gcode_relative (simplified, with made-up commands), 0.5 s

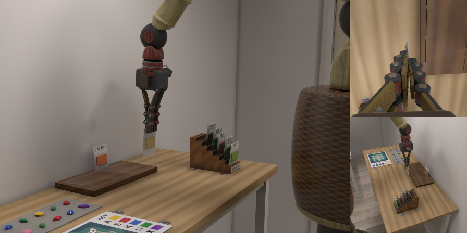R 617 174 977, 4 1 -100, 100 9 4, 0. Camera -361 1386 1268, 58 -80 -16, -81 -59 1

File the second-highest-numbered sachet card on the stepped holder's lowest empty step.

G91 G1 X-20.1 Y-108.6 Z38.3 A0.2 B0.8 C1.0 S0.0
